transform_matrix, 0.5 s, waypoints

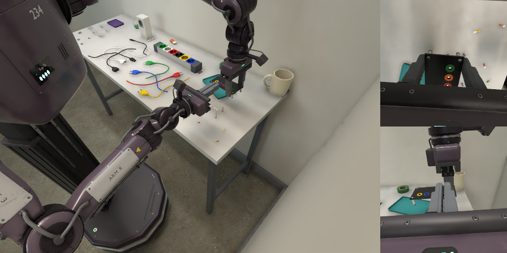R 513 169 991, 65 76 0, 76 -65 8, 2. L 588 234 933, 5 -5 -100, -65 -76 0, 59. Camera 523 -361 1416, -12 63 -77, 99 13 -5
right matrix: -0.055 0.757 0.652 0.513 0.052 -0.649 0.759 0.169 0.997 0.076 -0.004 0.991; gripper: 0.002
left matrix: 0.754 -0.655 0.052 0.588 -0.653 -0.756 -0.049 0.234 0.071 0.003 -0.997 0.933; gripper: 0.059

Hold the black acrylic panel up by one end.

right matrix: -0.066 0.755 0.652 0.524 0.049 -0.650 0.758 0.251 0.997 0.082 0.006 0.967; gripper: 0.003
left matrix: 0.754 -0.655 0.051 0.588 -0.653 -0.755 -0.049 0.234 0.071 0.003 -0.997 0.932; gripper: 0.049
